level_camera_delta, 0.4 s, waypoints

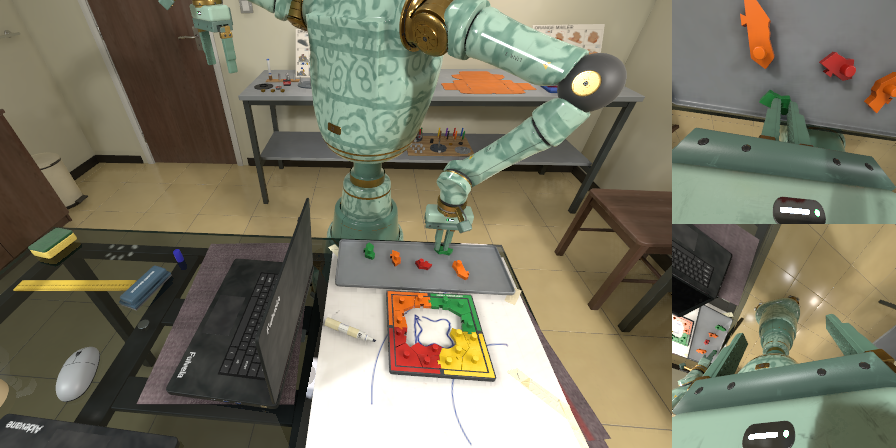R -289 183 873, 0 100 0, -65 0 76, 110. L 275 610 655, 0 100 -1, -99 0 14, 11. Base. Camera 1390, -2 63 78, 100 3 0

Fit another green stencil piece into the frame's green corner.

R500500500 L497453464500522500496 B500500500
